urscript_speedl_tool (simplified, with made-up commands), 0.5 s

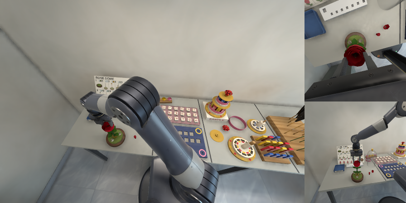R -282 597 314, 0 100 0, 99 1 -11, 50. Base. Head 6 50. Camera 824, 0 77 64, 100 0 0

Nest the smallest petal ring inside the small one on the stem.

speedl(in_tool([0.029, 0.112, -0.061, -0.01, 0.00, 0.08]), a=5)
rq_move(164)
set_base([0.000, 0.000, 0.000])
set_head([0.00, 0.00])
